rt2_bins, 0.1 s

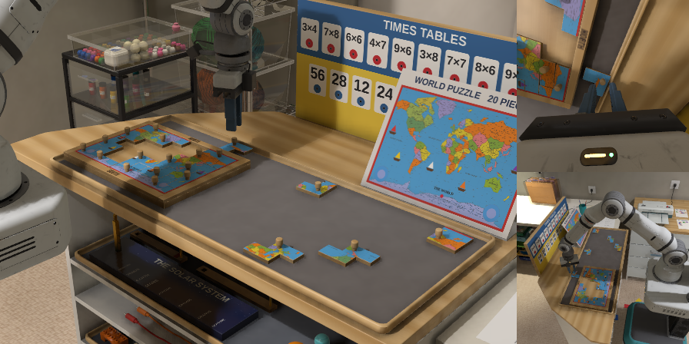R 645 44 63, -1 0 -100, 89 46 -1, 22. Base. Camera -355 -1034 667, 63 64 -44, 71 -71 0

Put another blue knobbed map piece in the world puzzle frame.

0 128 127 124 128 128 128 203 128 128 128
